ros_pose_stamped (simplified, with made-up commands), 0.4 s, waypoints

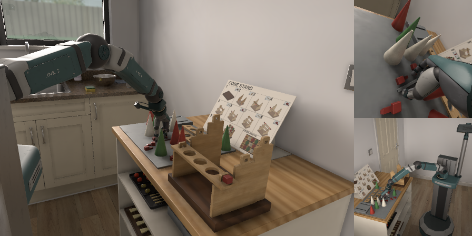R 574 -504 27, -10 10 -99, 70 -70 -14, 30, tips 15 16 124, 15 77 125, 6 43 74. Base. Camera -490 -259 473, 91 -27 -31, -28 -96 4
pose: {position: {x: 0.5738, y: -0.5038, z: 0.0275}, orientation: {x: -0.923, y: -0.379, z: 0.029, w: 0.066}}
gripper: {position: 0.0297}
thumb: {thumb_x: 0.0150, thumb_y: 0.0157, thumb_z: 0.1241}
index: {index_x: 0.0154, index_y: 0.0774, index_z: 0.1254}
middle: {middle_x: 0.0061, middle_y: 0.0434, middle_z: 0.0742}
base: {forward: 0.0000, left: 0.0000, turn_left: 0.000}

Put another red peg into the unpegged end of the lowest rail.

pose: {position: {x: 0.5765, y: -0.5291, z: 0.0280}, orientation: {x: -0.927, y: -0.368, z: 0.028, w: 0.067}}
gripper: {position: 0.0274}
thumb: {thumb_x: 0.0150, thumb_y: 0.0187, thumb_z: 0.1241}
index: {index_x: 0.0154, index_y: 0.0742, index_z: 0.1254}
middle: {middle_x: 0.0061, middle_y: 0.0434, middle_z: 0.0743}
base: {forward: -0.0002, left: 0.0000, turn_left: -0.001}
